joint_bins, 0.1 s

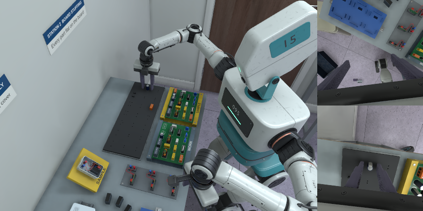R joints 127 89 -121 108 -88 95 143, 363 -476 22, 0 0 -100, -82 57 0, 40. L joints 127 48 -102 97 -64 102 -131, 436 250 190, 0 0 -100, 0 -100 0, 128. Torso joints 257. Base. Camera 659 508 1040, -23 -62 -75, -94 34 0

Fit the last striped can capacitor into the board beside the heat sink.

128 128 128 128 128 128 128 25 128 128 128 128 128 128 128 255 128 128 128 128
